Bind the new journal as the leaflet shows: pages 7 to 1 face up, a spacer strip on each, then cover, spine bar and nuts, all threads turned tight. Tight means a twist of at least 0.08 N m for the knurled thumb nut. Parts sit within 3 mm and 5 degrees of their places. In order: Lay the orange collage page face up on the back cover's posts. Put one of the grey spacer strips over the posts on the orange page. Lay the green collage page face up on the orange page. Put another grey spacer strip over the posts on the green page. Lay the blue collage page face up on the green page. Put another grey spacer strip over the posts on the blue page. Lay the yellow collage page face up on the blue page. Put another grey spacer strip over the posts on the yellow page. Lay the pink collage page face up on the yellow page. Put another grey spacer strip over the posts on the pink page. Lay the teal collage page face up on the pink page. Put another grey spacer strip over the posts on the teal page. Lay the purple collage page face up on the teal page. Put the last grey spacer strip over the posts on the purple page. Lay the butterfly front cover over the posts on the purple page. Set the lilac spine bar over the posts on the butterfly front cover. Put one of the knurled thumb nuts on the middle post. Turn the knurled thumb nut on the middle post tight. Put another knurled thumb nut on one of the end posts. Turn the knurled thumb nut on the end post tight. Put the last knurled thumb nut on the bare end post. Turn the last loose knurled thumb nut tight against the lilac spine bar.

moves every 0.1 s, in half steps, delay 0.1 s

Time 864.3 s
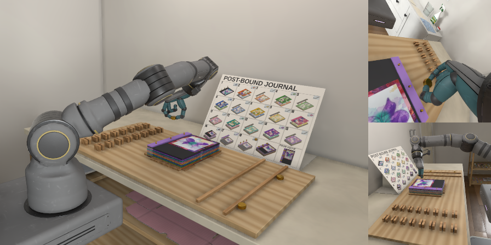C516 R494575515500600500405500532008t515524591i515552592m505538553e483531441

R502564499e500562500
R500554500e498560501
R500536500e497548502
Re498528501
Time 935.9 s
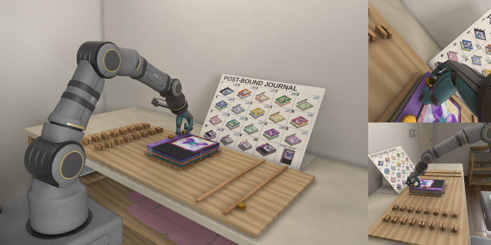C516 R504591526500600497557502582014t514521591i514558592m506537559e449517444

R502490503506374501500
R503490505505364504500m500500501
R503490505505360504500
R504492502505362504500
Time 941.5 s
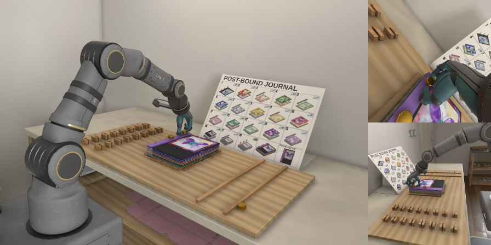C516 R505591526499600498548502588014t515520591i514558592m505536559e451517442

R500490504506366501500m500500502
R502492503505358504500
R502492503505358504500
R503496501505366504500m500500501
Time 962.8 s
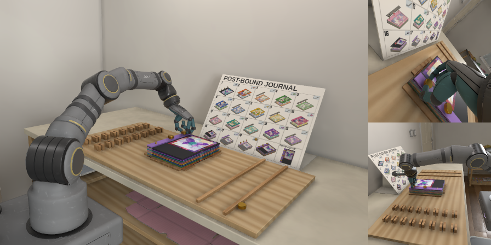C516 R505590526500600500586500450009t516524591i515553592m505538552e441539469

R501500497500366500500t499498500i500503500
R499500498500358500500t499497500i500503500
R499500498502358499500
R498498501502366499500t499498499
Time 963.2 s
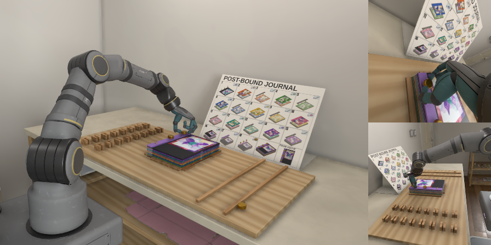C516 R505591526499600499599501514014t515521591i515556592m505538552e438524457

R498496501503374498500t499501500i499502500m500499504
R501494502504382500500m500499505
R501494502504384500500i500501500m500500505
R502494503503382501500m500500504
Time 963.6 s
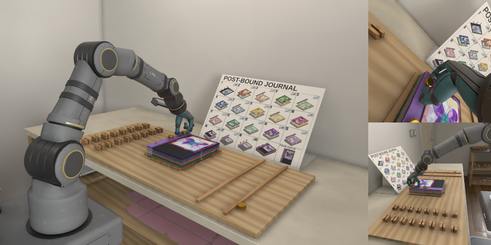C516 R505591526499600498566502575015t514520591i514558592m505537555e448517445

R502494503503376501500
R502492503506366501500
R502492503507360503500
R502492503505362504500m500500501
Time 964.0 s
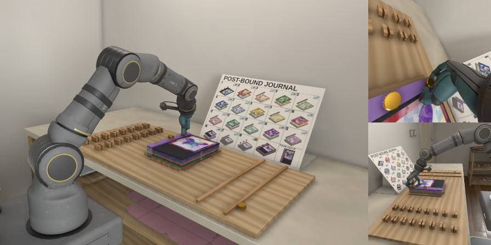C516 R504591526501600497505503600014t514521591i514558592m505537559e464522439

R503494501505368504500m500500502
R501498497502400503500
R501502494502438503500m500500502
hold
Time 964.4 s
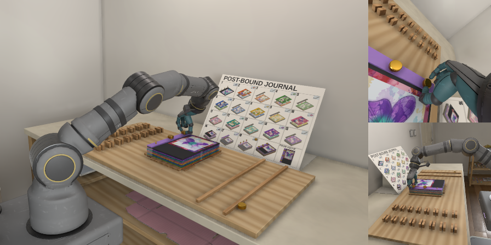C516 R505590527501600499439501579014t514521591i514558592m505537561e476539446

hold
hold
hold
R500498500500502500500t500504500i500496500
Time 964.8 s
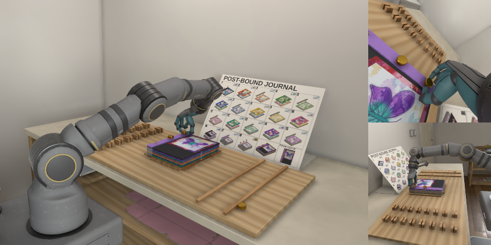C516 R505591527500600500429500571014t514521591i514558592m505537562e477544449

R500498500500506500500t500505500i500495500
R500498500500510500500i500495500
R500498500500518500500t500502500i500499500
R501498502500554500500t500505497i501493496m500500499
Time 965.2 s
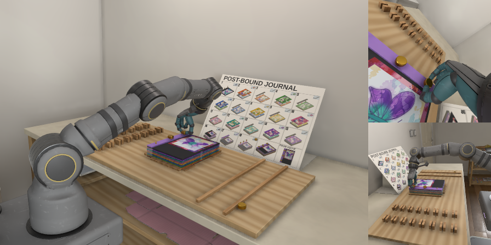C516 R504590527500600500432500573009t514524591i514554592m505537562e477543448

R502500499500594500500t502513493i503486492m500500497
R501500497500626500500t503519489i504482489
R501500494500640500500t503519490i503484491m500500497
R501502494500640500500t503520490m500500497
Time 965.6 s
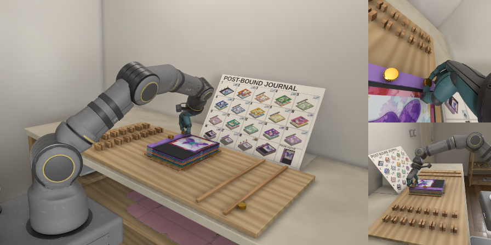C516 R505590527500600499475501597008t513524591i515552591m505537559e473530441

R501502494502632499500t504518491i503484492
R500502496502624499500t504517491i502485492m500500497
R500502496502618499500t505516492i502486493
R498502497502616499500t504515492m500500498
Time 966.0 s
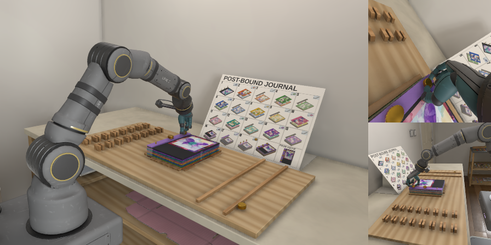C516 R505590526499600499546502589007t512525591i516553591m505537556e456518440

R499502498501610497500t505514493i501487494m500500498
R499500498501582497500i500487494
R498500501t504513494m500501498
Rt504513494i499488494
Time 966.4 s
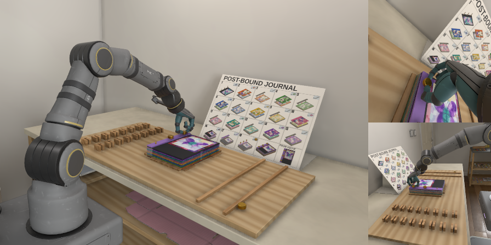C516 R505590526499600500586501552007t513525591i516553591m505537554e443518448

R500500500499508498500t504512494
Rt503512494i502489495
hold
Rt502511494i502490495
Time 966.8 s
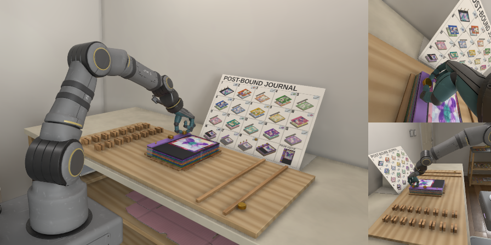C516 R505590526500600500588500547008t515524591i515553591m505538553e441519450

hold
Rt502511495
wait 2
R501500502500492500500t501506498i501495498
R499502503500482500500t500500499i500499500
R499502503498452501500t500499500i500501500
R499504503498422501500t500498500i500502500
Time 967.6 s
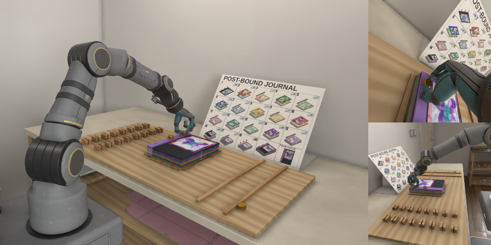C516 R505590526500600500587500550009t515524591i515553591m505538553e441518449

R501502502498400501500t500497501i500502500
R503498501502390499500t500497501i500502500
R506494501503382501500t500499500
R504494502503376501500i500502500
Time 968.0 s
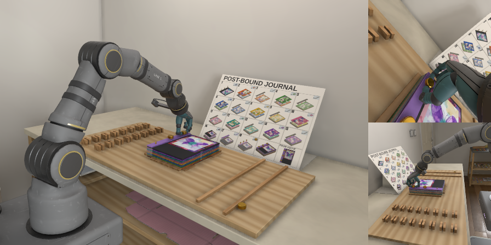C516 R504592526500600498555502584013t515521591i515555592m505538553e451517443

R504492502504368502500
R502492503505360504500
R503492501505362504500m500499502
R504496500505368504500m500499504
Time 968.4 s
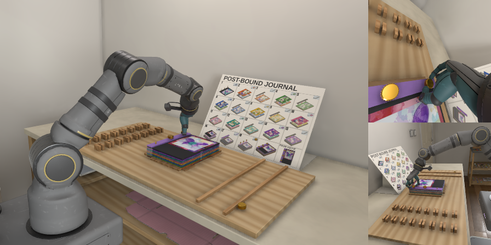C516 R504591527501600497487503599014t515521591i515557592m505538553e468525439

R505500497504398502500
R502504496501438502500t499500499
hold
Rm500500502
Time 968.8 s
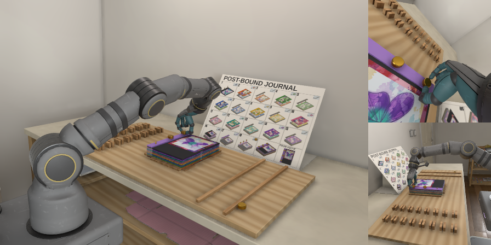C516 R505590527500600500433500574013t515521591i515557592m505537556e477542448

Rm500500504
Rm500500504
Rt500504500i500496500m500500504
Ri500495500
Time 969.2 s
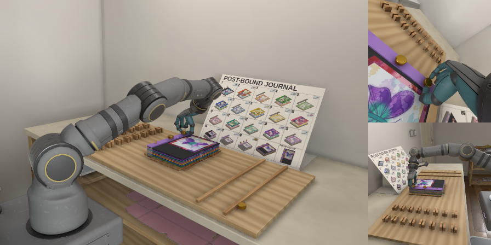C516 R505591527500600500430500571013t514521590i515557592m505537560e478544449

R501498497t500504500i500495500
R501498497501502502500t500499500i500499499
R501498497501506502500t501507497i502492496m500500499
R501500497500510500500t502515493i503485491m500500497
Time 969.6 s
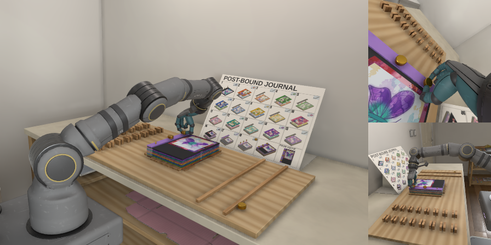C516 R505591527500600500430500571009t514523590i514554592m505537562e478544449

R502498499500516500500t502519491i504482489
R502498499500528500500t502517491m500500497
R502498499500538500500t502518491i504481489m500500497
R502498499500546500500
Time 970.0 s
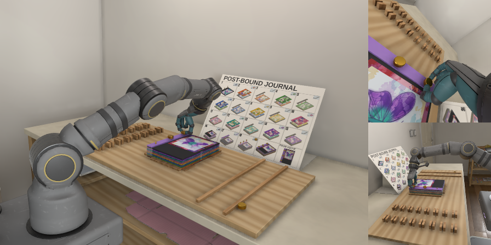C516 R505591527500600500436500577007t515525590i515553591m505537559e477541446

R502498499500550500500m500500497
R502498499500552500500t502518490i504481488
R502500499500554500500
R502500499500552500500m500500498
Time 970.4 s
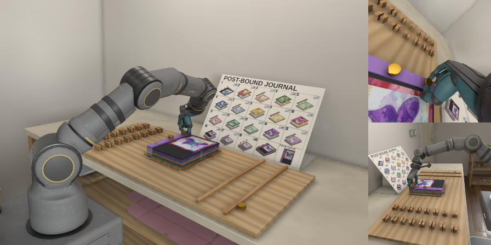C516 R505591527499600500458500591007t514525590i515553592m505537556e474532441

R502500499500552500500
R502500499500552500500
R502500499500552500500t505519490m500501499
R502500499500554500500
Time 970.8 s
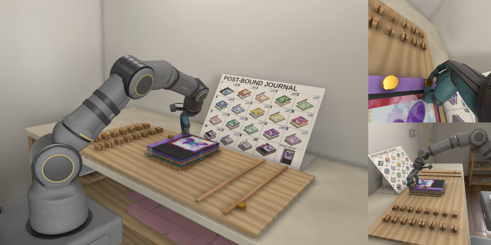C516 R505591527499600500486500599007t512525590i515553592m505537554e469526438

R502500499500554500500
R502500499500552500500
R502500499500552500500
R502500499500552500500
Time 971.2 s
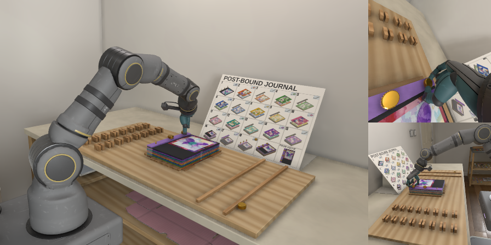C516 R505591527499600500515500599007t510525590i515553592m505538553e463521438

R502500499499552498500
R499500498500552500500t508519490i503483490
R497500499500552500500
R497500499500554500500
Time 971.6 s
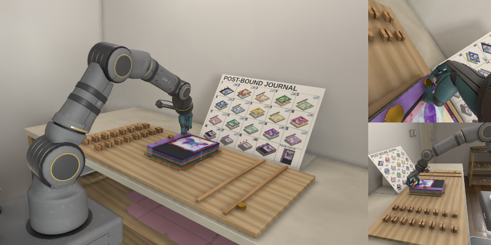C516 R505591527500600500542500591007t509525590i516552591m505538553e455518440

R497500499500554500500t510517490i503484490
R496500500499552498500i503485491
R496500500499548498500t509516491
R500500500500500500500t507515492i502488493
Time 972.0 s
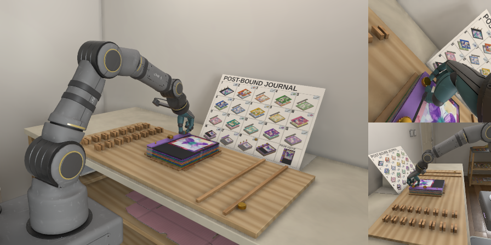C516 R506591526499600500567501574005t512526590i515550591m505538553e448517444

Rt507513493i502490494
hold
Ri500489493
Ri502490495
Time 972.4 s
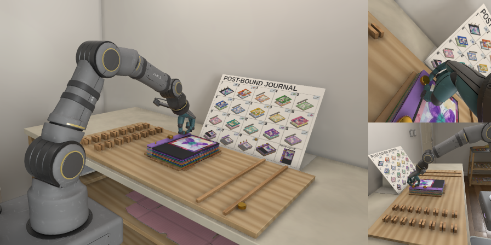C516 R506591525499600500568501573004t514527590i515550590m505538553e448517444

hold
Ri502491495
R500500500500500500500t504511494i501492496
hold
Ri501493496
Rt504513494i502490496
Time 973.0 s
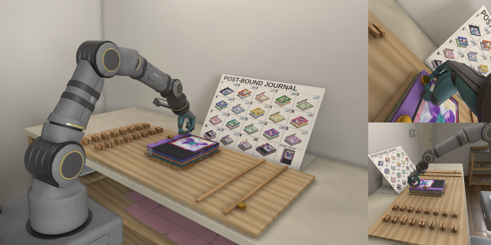C516 R506591525499600500568500574004t515527590i515550591m505538553e448517443

hold
R500500500500500500500
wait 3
R496500505498496501500t502509496i501493497
R494500509498492501500t500502499i500498499
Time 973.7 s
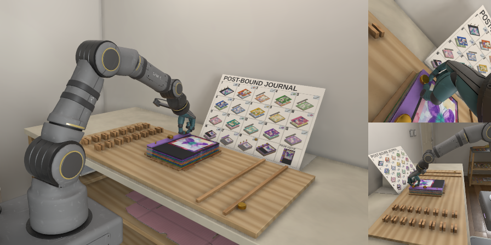C516 R507591525500600501568500574004t516527590i516549591m505538553e448517443

R494500509498488501500t500499500i500501500
R494498509500488500500t500498500i500502500
R494496506500488500500t501498500i500502500
R498492504500490500500t501497500i500502500
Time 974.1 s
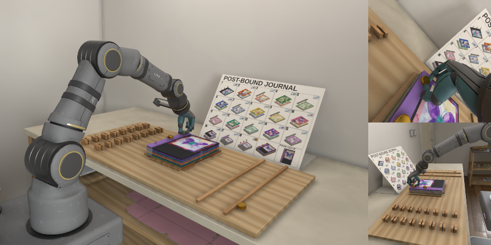C516 R506591525499600500564500577006t515526590i515551592m505538553e449517443

R498482501t500493500i499507500m500499502
R500470500t500491501i499509499m500499505
R500454500t499495500i499507499m500499506
R500444500t499500500i499502500m500499506
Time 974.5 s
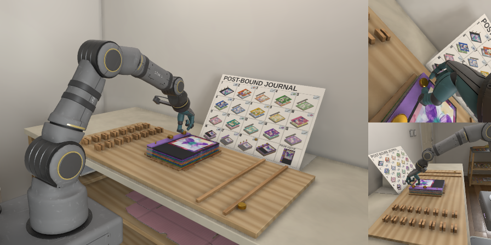C516 R506587526499600500561500579018t515517591i515559591m505537556e450516442

R500454500m500500504
R502472499m500500503
hold
hold
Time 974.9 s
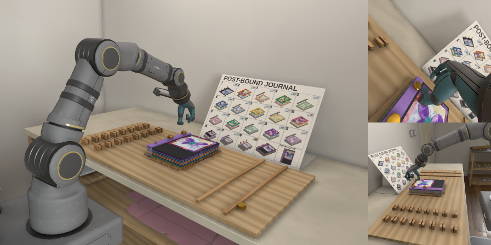C516 R506581526499600500561500579017t514519591i514560592m505536562e449515441

hold
hold
R498504504499490498500t499501499i500498499
R494510506499480498500t500506498i501493498m500500499
R494516506499462498500t500501500i500498500m500501500
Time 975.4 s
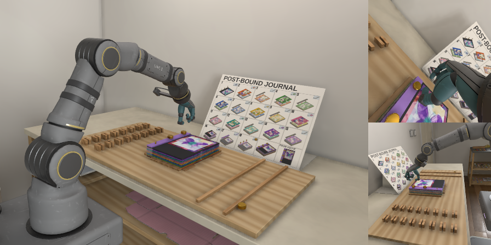C516 R505581526500600500559500581015t514519590i514559591m505536562e449515441

R498520504500446500500t501507498i501494498m500500499
R499522503500432500500t500499501i500502501m500500501
R501524502501424502500
R501524502503424501500
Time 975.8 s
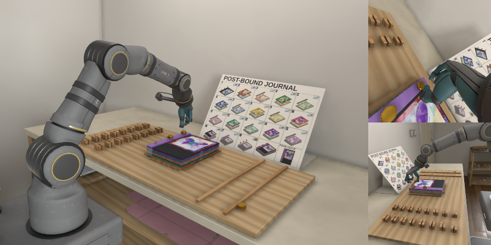C516 R505584527500600499533501594010t514523590i515555591m505536562e454517439

R503524501503432501500
R502522499503452501500
R502520499
R500516500
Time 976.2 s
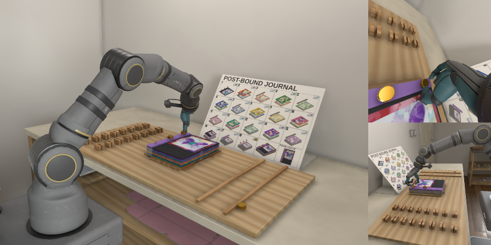C516 R505588527500600500499500600013t514521591i515557591m505536562e464522439

R500512500
R500508500
hold
hold
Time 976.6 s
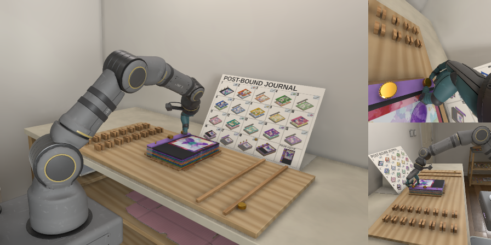C516 R505590527500600500496500600013t514521591i515557591m505536562e466523439

hold
Rt500503500i500497500
Rt500505500i500495500
R502500499
Rt500499500
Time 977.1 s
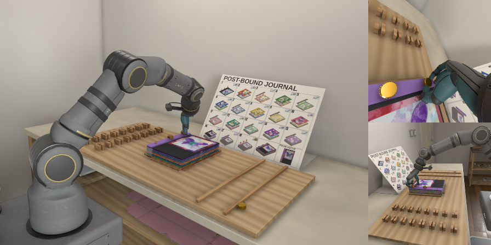C516 R505591527500600500496500600009t514524591i515554592m505536562e466523439

Rt501506497i501494497m500500499
Rt502514493i503487492m500500497
Rt502519490i504483489
R500500500500502500500m500500497
R500500500500504500500t502520490i503481489m500500497
R500500500500508500500
R500500500500514500500m500500497
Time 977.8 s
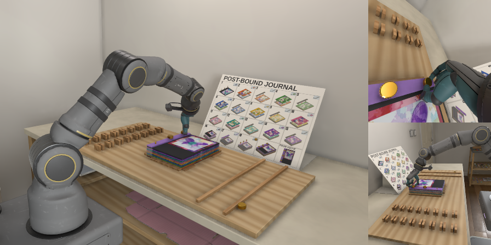C516 R505591527500600500497500600007t514525590i515553591m506537558e466523439

R500500500500524500500
R500500500500536500500
R500500500500546500500t503520489i503481488m500500498
R500500500500550500500
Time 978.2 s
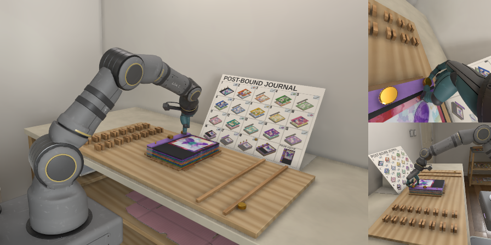C516 R505590527500600500509500600007t513525591i516553592m506537556e463521439

R502500499500552500500
R502500499500552500500t506519489i503482488m500501498
R500500500500554500500
R500500500500554500500i503483489
